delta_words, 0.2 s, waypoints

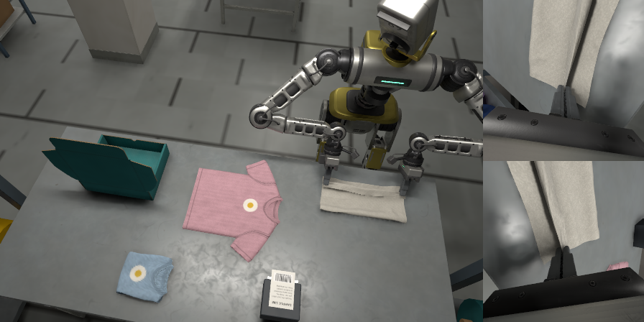R 336 1182 657, -9 82 -57, -14 -58 -80, 2. L 626 1181 608, -9 82 -56, 14 57 81, 2. Base. Camera 1207, 0 84 54, 100 0 0

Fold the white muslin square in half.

R right 1 down 1 away 5 tipaway 0 open 15 L right 1 down 2 away 4 tipaway 0 open 15 B500500500
